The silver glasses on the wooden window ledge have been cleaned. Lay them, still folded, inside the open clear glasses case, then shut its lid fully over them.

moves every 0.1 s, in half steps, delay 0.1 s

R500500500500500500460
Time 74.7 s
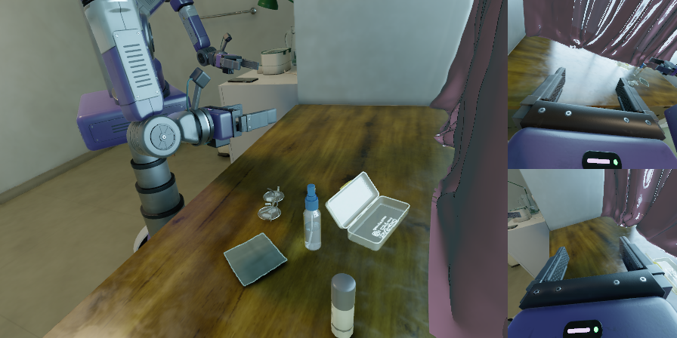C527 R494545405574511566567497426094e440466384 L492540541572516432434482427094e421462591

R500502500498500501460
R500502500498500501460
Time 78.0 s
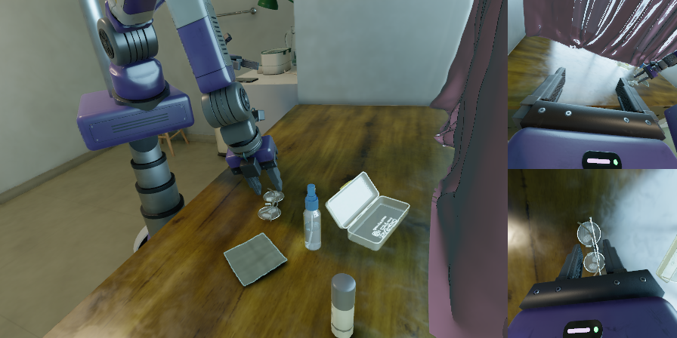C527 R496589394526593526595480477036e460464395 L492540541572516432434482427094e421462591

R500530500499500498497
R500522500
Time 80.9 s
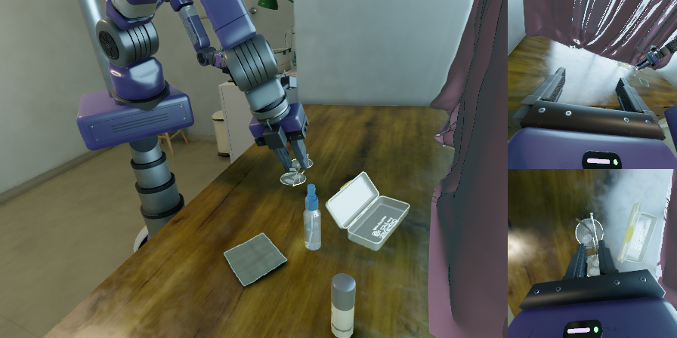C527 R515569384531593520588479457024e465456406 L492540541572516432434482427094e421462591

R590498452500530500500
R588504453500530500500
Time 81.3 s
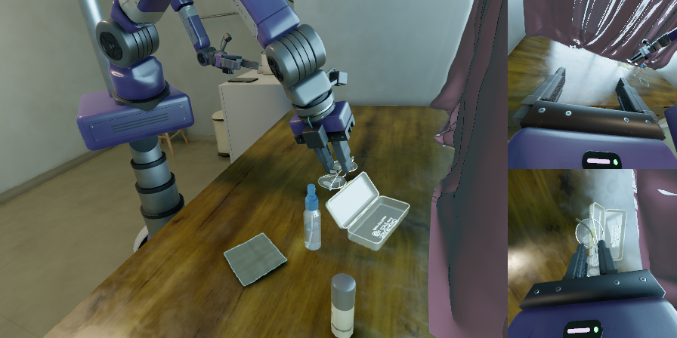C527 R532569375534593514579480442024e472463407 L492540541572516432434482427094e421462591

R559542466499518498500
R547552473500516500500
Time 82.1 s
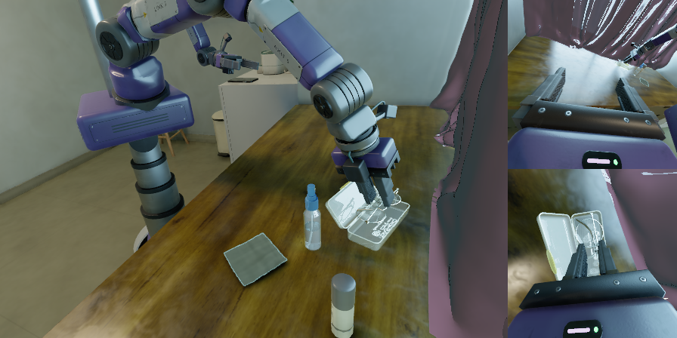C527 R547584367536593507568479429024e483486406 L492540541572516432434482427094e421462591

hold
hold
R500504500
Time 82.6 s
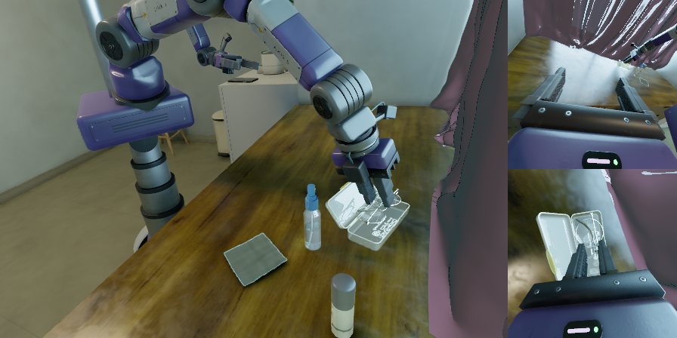C527 R547585367536593507568479429024e483487406 L492540541572516432434482427094e421462591

R502526499499502498500
R502530499
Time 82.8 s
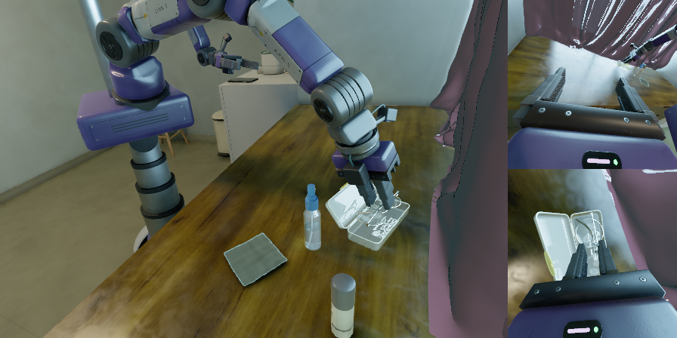C527 R547586367536593507567479429024e483488406 L492540541572516432434482427094e421462591

R499528498
R501522497
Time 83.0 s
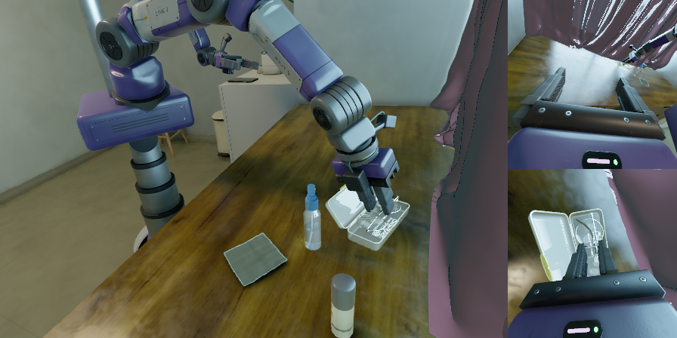C527 R547589367537593507567478429024e483490405 L492540541572516432434482427094e421462591

R501518497
R500512500
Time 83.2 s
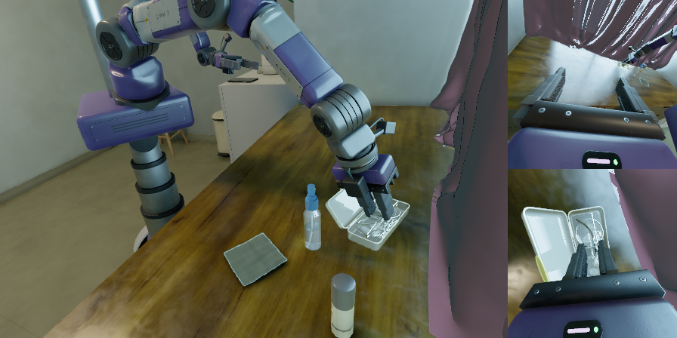C527 R547592366537593507567478429024e483492405 L492540541572516432434482427094e421462591

R500506500500500500506
hold
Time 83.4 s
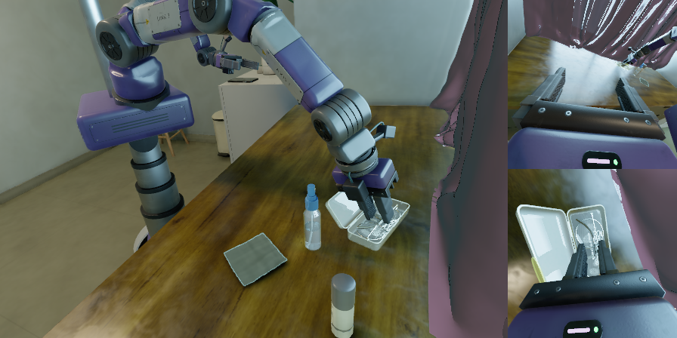C527 R547593366537593507567478429024e483494405 L492540541572516432434482427094e421462591

hold
hold
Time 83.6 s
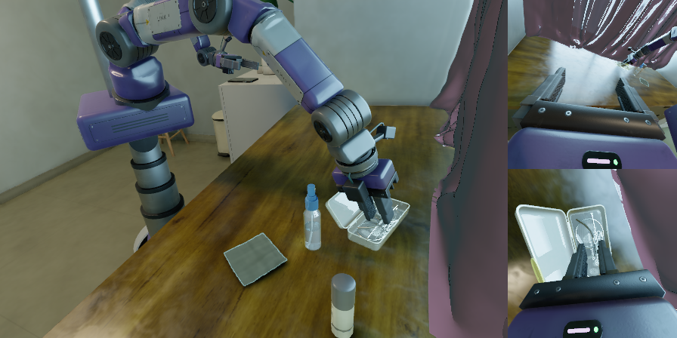C527 R547593366537593507567478429024e483494405 L492540541572516432434482427094e421462591

hold
hold
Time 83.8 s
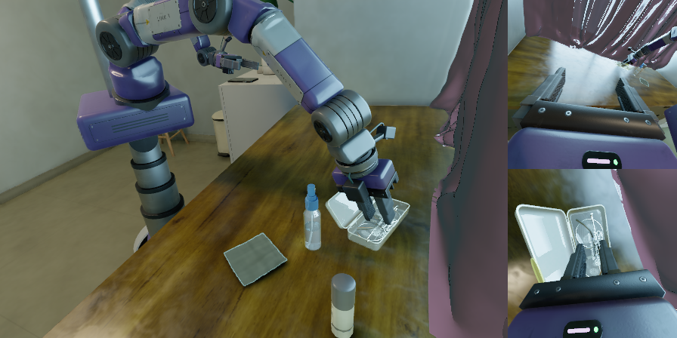C527 R547593366537593507567478429030e483494405 L492540541572516432434482427094e421462591

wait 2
R500498500
R499494498
R496482500
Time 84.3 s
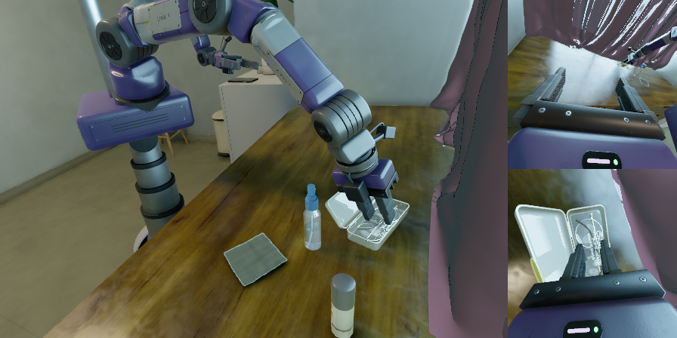C527 R547593366537593507567478429030e483494405 L492540541572516432434482427094e421462591

R493466504499500498503
R499448519494500492500
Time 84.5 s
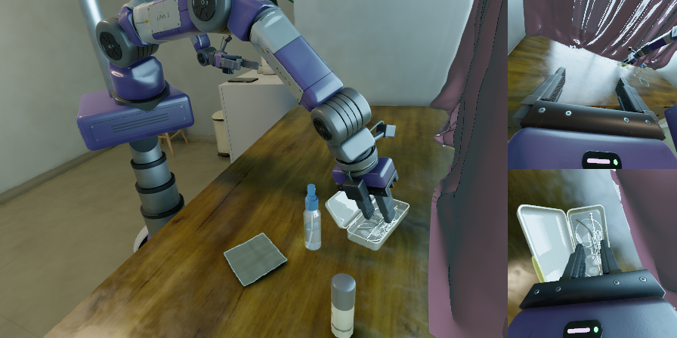C527 R547592366537593507567479429030e483492405 L492540541572516432434482427094e421462591

R501438536486500487500
R502434555479500482500
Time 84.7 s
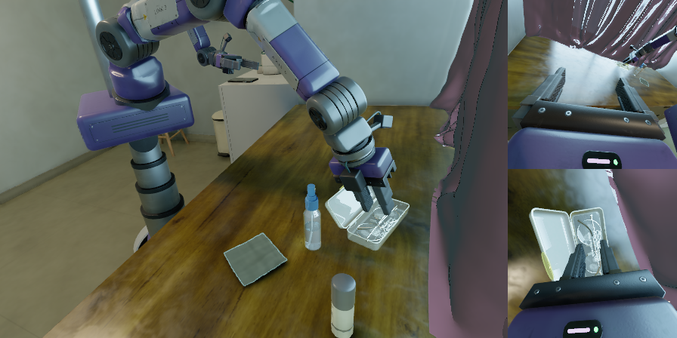C527 R547585369541591504566473430033e481480406 L492540541572516432434482427094e421462591

R502436564477500478500
R499456557481500481500
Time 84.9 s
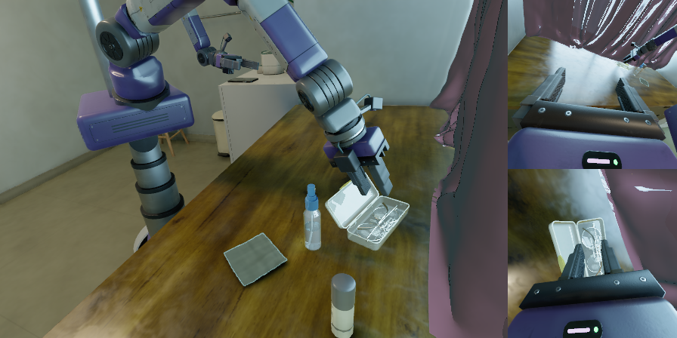C527 R547579373546589498564466432033e479474407 L492540541572516432434482427094e421462591

R494476544485500488500
R493488538485500490500e445500448
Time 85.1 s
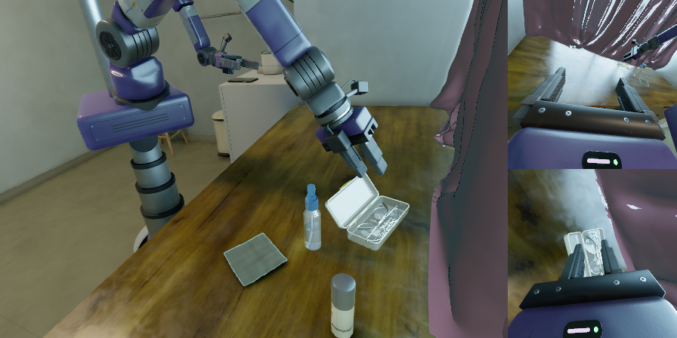C527 R547574380552585491561456435033e473467404 L492540541571516432434482427094e421462591

R491502539486498487500e449522441
R490514537485500485500e459542445
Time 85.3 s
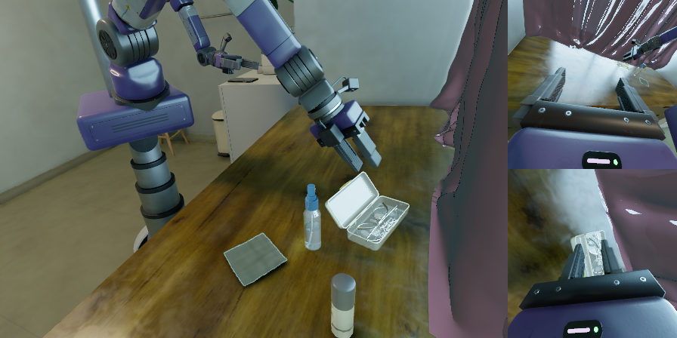C527 R546573385556582485559448438033e464468396 L492540541571516432434482427094e421462591

R491522534488500486500
R493522529490500489500
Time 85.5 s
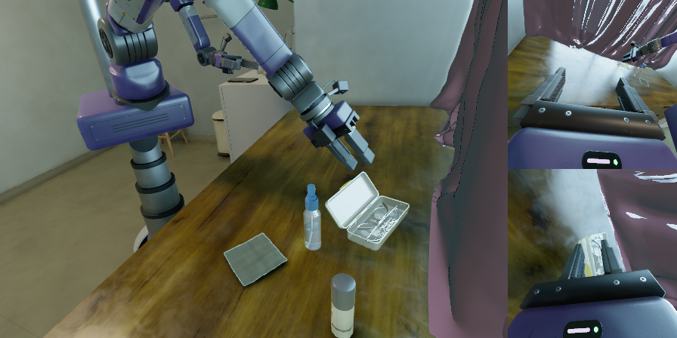C527 R545574388559579482557444440033e462470393 L492540541572516432434482427094e421462591

R496514518494500492500
R497506511
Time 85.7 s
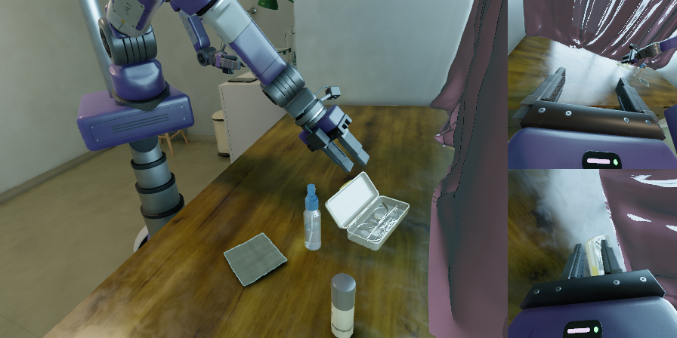C527 R544576391562575479555439443033e461475390 L492540541572516432434482427094e421462591

hold
R500502500
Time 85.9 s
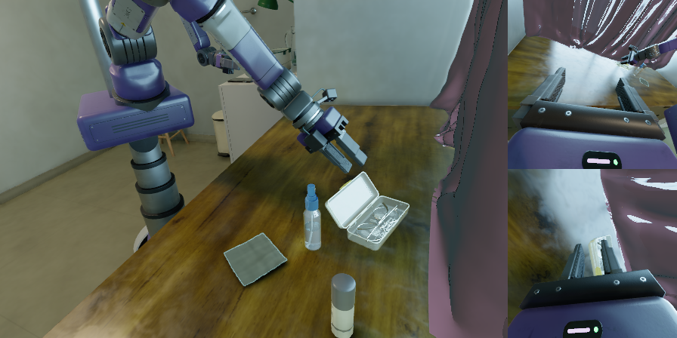C527 R543577392564574478554437443033e460476389 L492540541572516432434482427094e421462591

R499502498500500500500
hold
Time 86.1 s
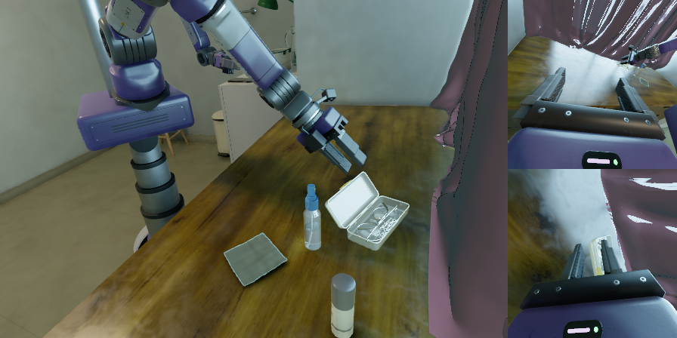C527 R543577392564574478554437443033e460476389 L492540541572516432434482427094e421462591

R500500500
hold
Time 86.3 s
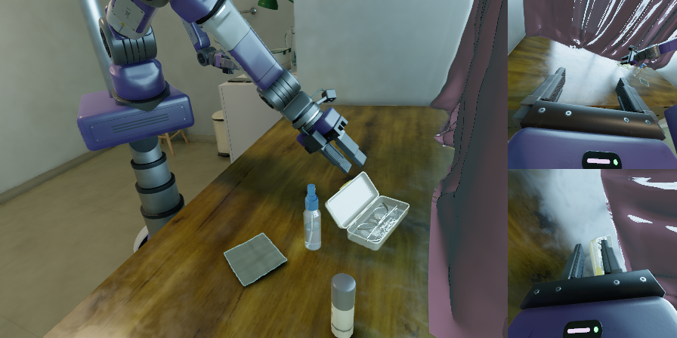C527 R543577392564574478553437443033e460476389 L492540541572516432434482427094e421462591

R502504499
R504508495
R509516491
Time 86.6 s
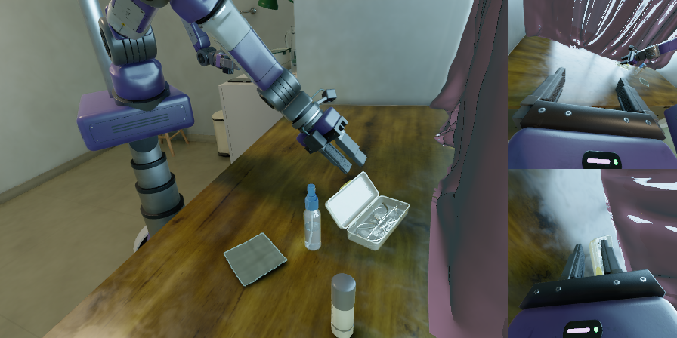C527 R543577392564574478553437443033e460477389 L492540541572516432434482427094e421462591

R511522487
R513526486
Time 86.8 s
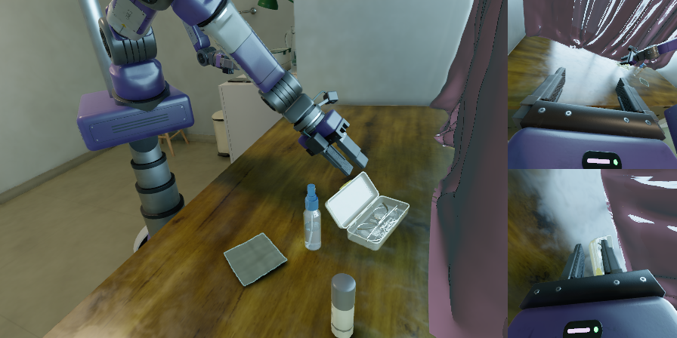C527 R544579391564574478554437443033e461478389 L492540541572516432434482427094e421462591

R513524486
R511518490
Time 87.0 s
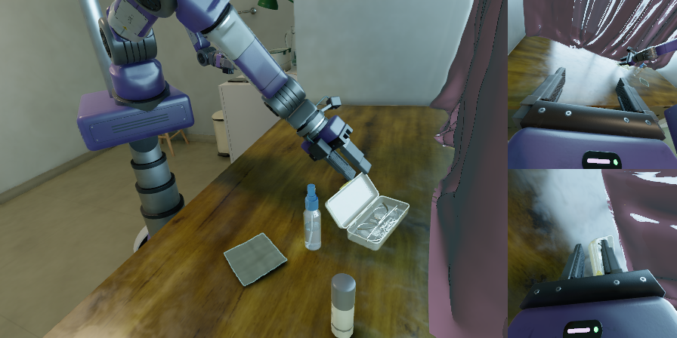C527 R546582389564574478553437443033e462482388 L492540541572516432434482427094e421462591

R506510494
hold
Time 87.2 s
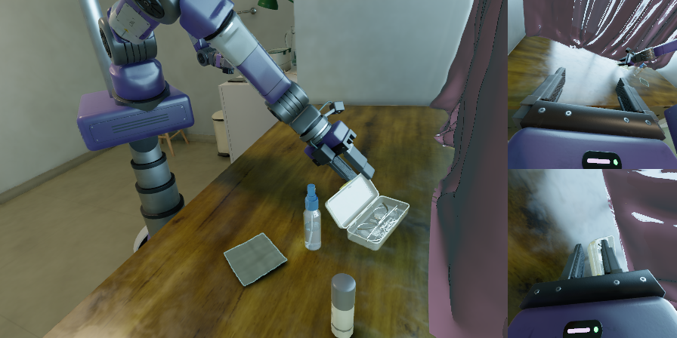C527 R547584388564574478554437443033e463483388 L492540541572516432434482427094e421462591

hold
R500500500500500500480
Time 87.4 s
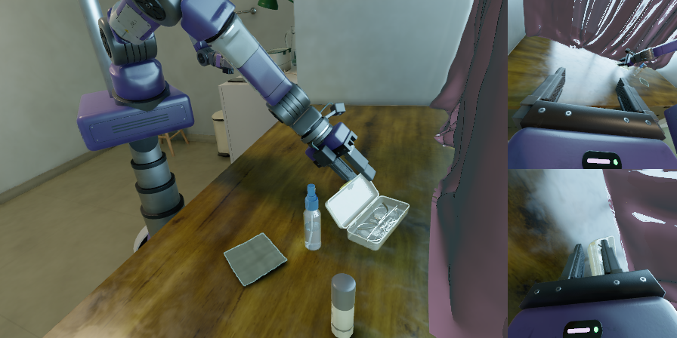C527 R547584388564574478554437443033e463484388 L492540541572516432434482427094e421462591

hold
hold
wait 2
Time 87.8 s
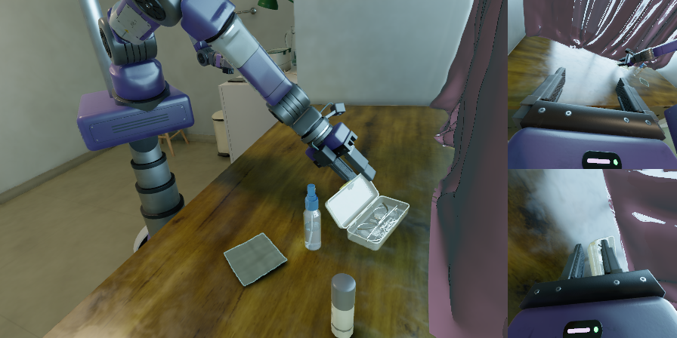C527 R547584388564574478554437443019e463484388 L492540541572516432434482427094e421462591

hold
hold
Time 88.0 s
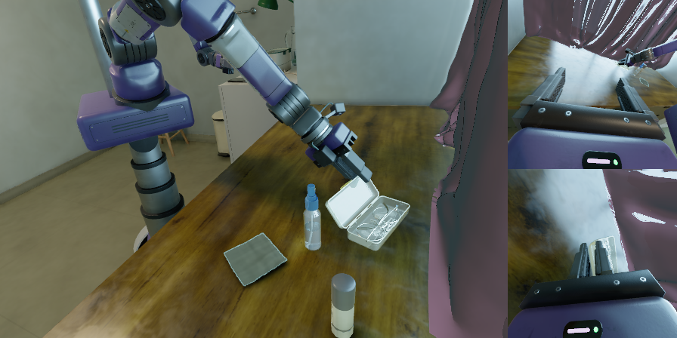C527 R547585388564574478554437443015e463484388 L492540541572516432434482427094e421462591

R499500498504500503500
R501498497506500508500
R503498496515500515500
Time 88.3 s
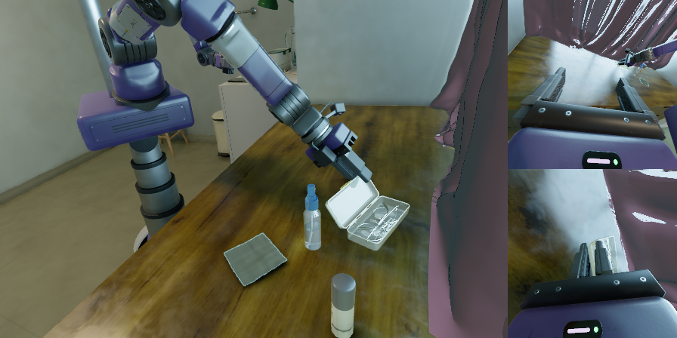C527 R547584388563575479554438443015e463483388 L492540541572516432434482427094e421462591

R503498496521500523500
R503500496523500522500
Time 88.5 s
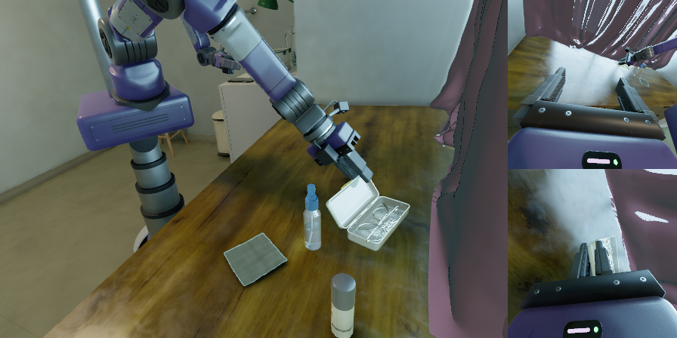C527 R547584387559579483557444440015e465480391 L492540541572516432434482427094e421462591

R508496494520500517497
R508494494517500516500
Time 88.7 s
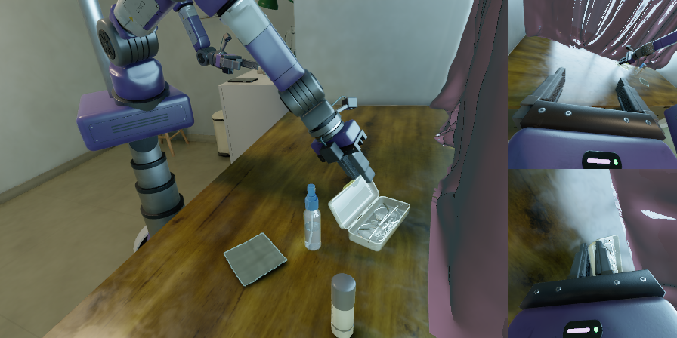C527 R548584387553584490561454436015e471475398 L492540541572516432434482427094e421462591

R511492490519500519500
R511492490524500524500
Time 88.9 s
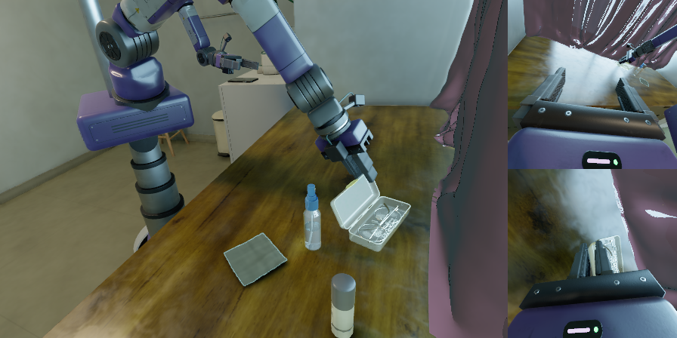C527 R549583386549587496563461433015e479472408 L492540541572516432434482427094e421462591

R508494489525500525500
R505496488526500527500
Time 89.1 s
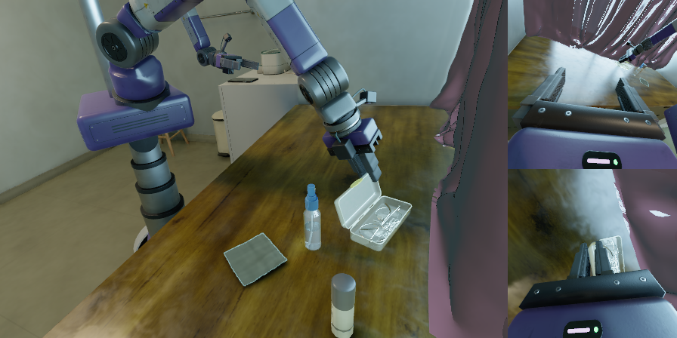C527 R550582385542591504566473430015e485475415 L492540541572516432434482427094e421462591

R505498488526500527500
R506498490525500525500
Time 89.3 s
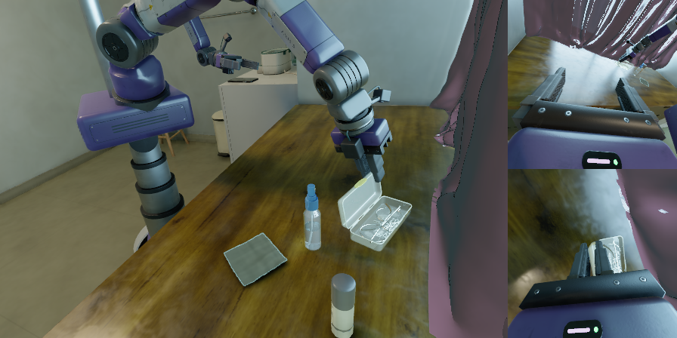C527 R551581384533594512568486428015e488480417 L492540541572516432434482427094e421462591

R505498493519500519500
R503500496513500511513
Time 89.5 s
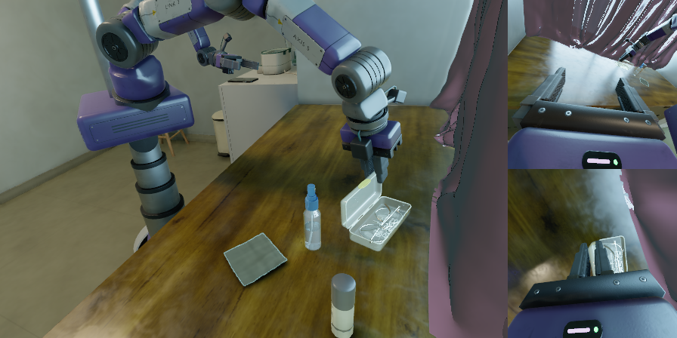C527 R552581383523595521569499428015e489489415 L492540541572516432434482427094e421462591

hold
R500500500501500502500
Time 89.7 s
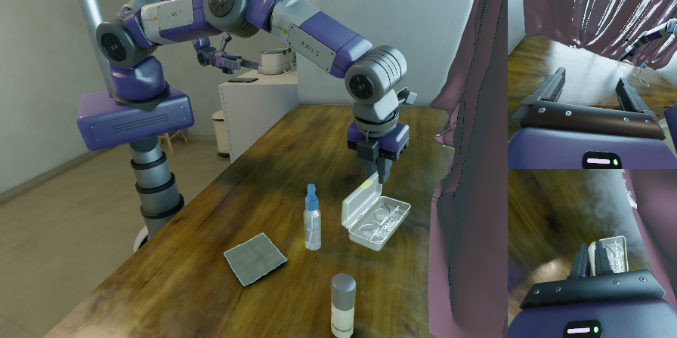C527 R552581383519595526569506428015e489496413 L492540541572516432434482427094e421462591

hold
hold
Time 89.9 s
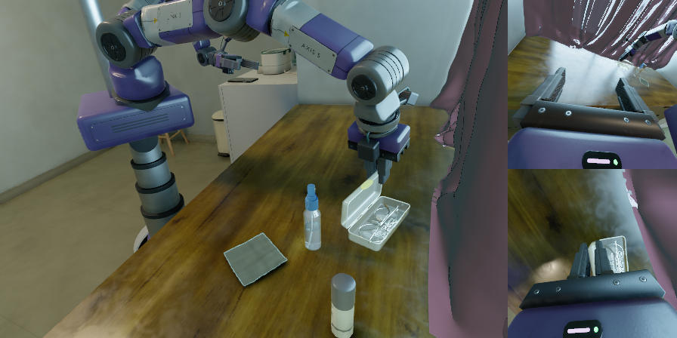C527 R552581383518595527569507428019e489496412 L492540541572516432434482427094e421462591

hold
hold
hold
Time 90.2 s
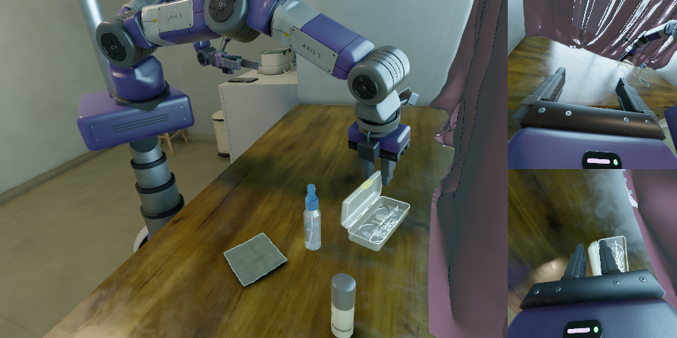C527 R552581383518595526569507428028e489497412 L492540541572516432434482427094e421462591

R502486499
R501470497
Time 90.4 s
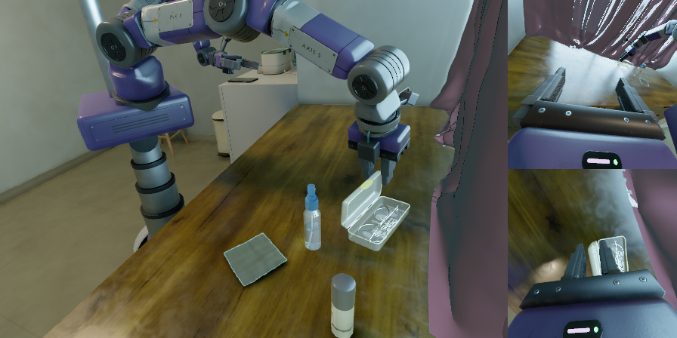C527 R552581383518595526569507428028e489497412 L492540541572516432434482427094e421462591

R496466500498500496500
R490472503495498496500
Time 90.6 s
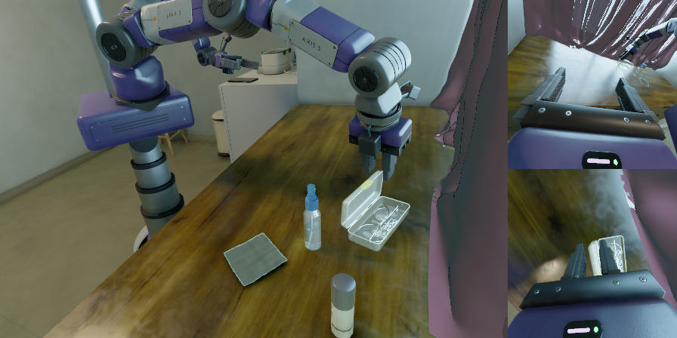C527 R552577382518595526569507428028e489495412 L492540541572516432434482427094e421462591

R487486505
R486500503
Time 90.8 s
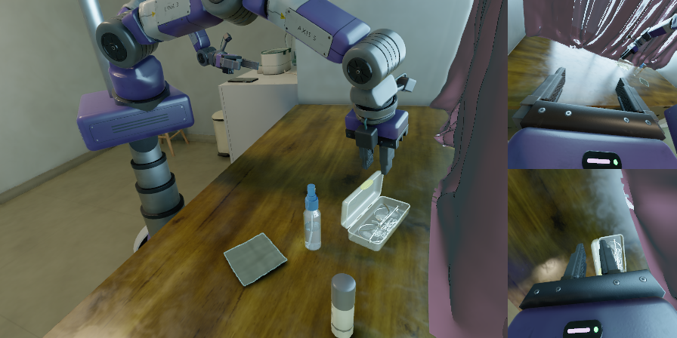C527 R551574383520595525570504428028e488489414 L492540541572516432434482427094e421462591

R491510500499500498500
R499510498
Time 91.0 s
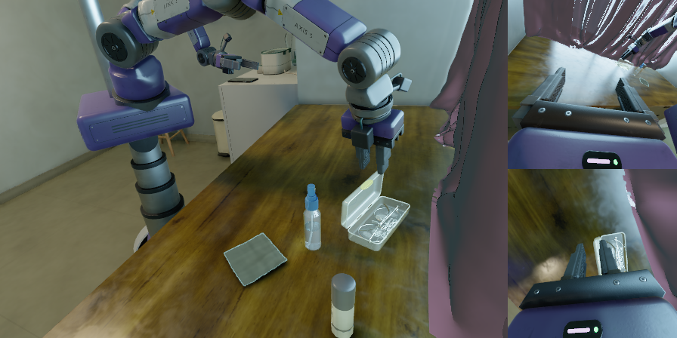C527 R549575383520595524570504428028e488486414 L492540541572516432434482427094e421462591

R505508493496500497500
R511508487494500494500
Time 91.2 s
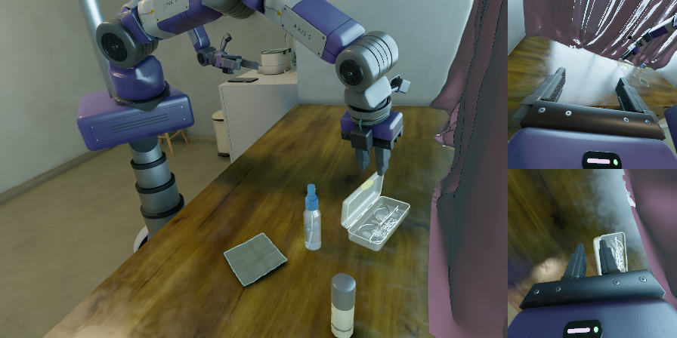C527 R549575383521595524570503428028e488486414 L492540541572516432434482427094e421462591

R516510483492500493500
R519512481492500493500
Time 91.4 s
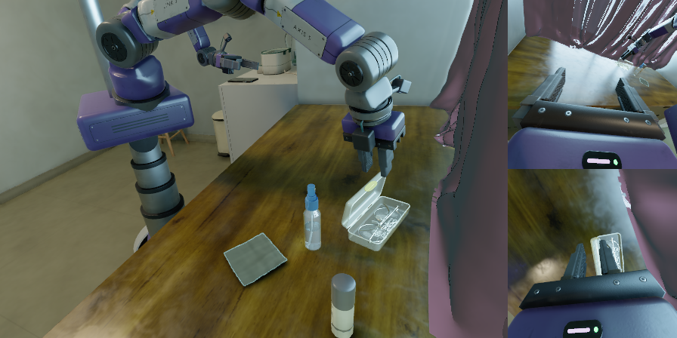C527 R552576381524595520570498428028e488486414 L492540541572516432434482427094e421462591

R525512475491500491500
R529512469491500491500
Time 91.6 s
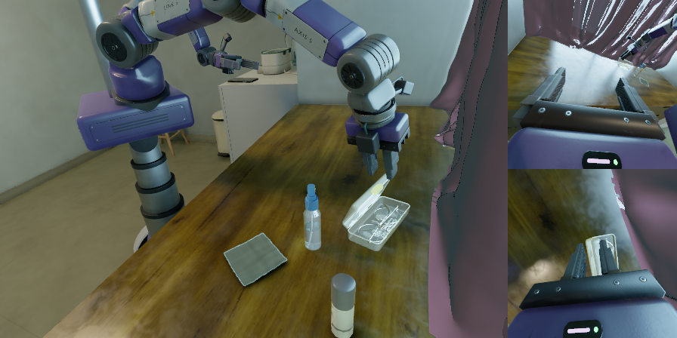C527 R554577378527595517570493428028e488489413 L492540541572516432434482427094e421462591

R534514466487500489500
R532518467485500485500
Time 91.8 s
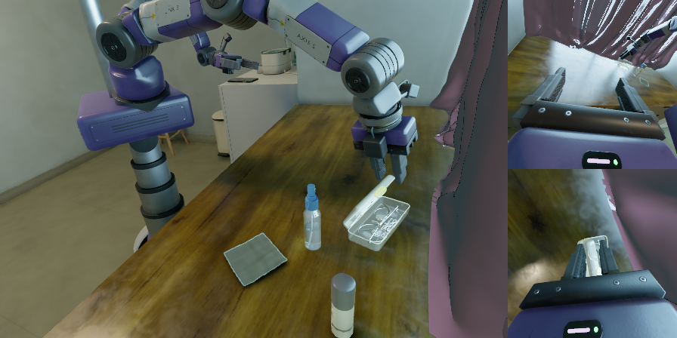C527 R556578375529594515569490429028e488491413 L492540541572516432434482427094e421462591

R528524472484500483500
R521528475485500485500
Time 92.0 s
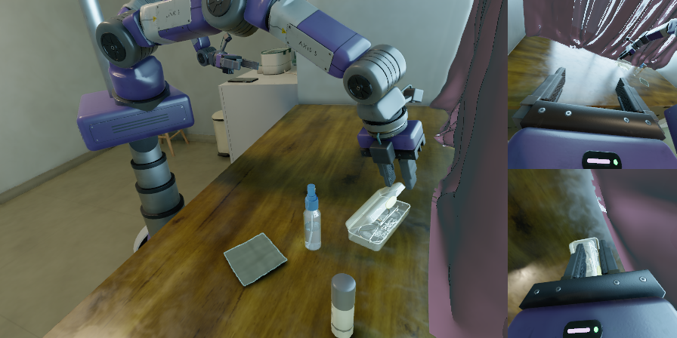C527 R560580372535593509569482430028e488494412 L492540541572516432434482427094e421462591

R515526485490500489500
R510520493494500494500
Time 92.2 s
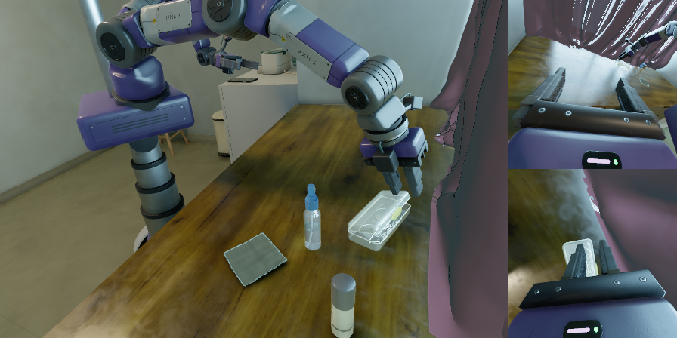C527 R562583370539592505568475431028e488496412 L492540541572516432434482427094e421462591

R505514497
R501512497
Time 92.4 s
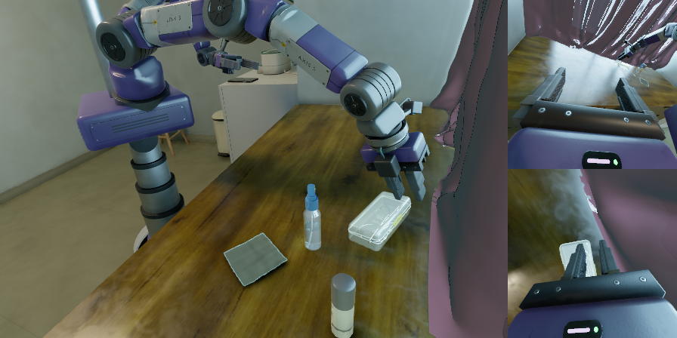C527 R563585369541591504567473431028e488498411 L492540541572516432434482427094e421462591

R501506497
hold
